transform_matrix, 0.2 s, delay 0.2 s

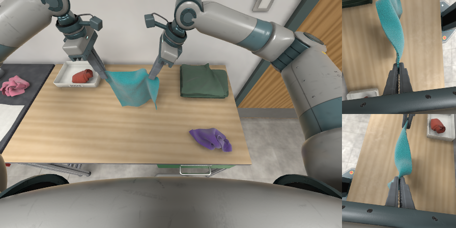R 539 77 1100, 0 47 -88, 100 -1 0, 4. L 540 271 1102, 0 -9 -100, -100 1 0, 4. Base. Head 0 60. Camera 123 2 1510, 50 0 -87, 0 -100 0
right matrix: 0.006 1.000 0.000 0.539 0.885 -0.005 0.466 0.077 0.466 -0.003 -0.885 1.100; gripper: 0.004
left matrix: -0.006 -1.000 -0.004 0.540 -0.996 0.006 -0.088 0.271 0.088 0.004 -0.996 1.102; gripper: 0.004
base: 0.000 0.000 0.000
head: 0.001 1.045

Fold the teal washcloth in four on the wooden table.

right matrix: 0.007 1.000 -0.001 0.539 0.862 -0.006 0.507 0.076 0.507 -0.004 -0.862 1.100; gripper: 0.000
left matrix: -0.006 -1.000 -0.004 0.540 -0.996 0.006 -0.088 0.273 0.088 0.004 -0.996 1.102; gripper: 0.006
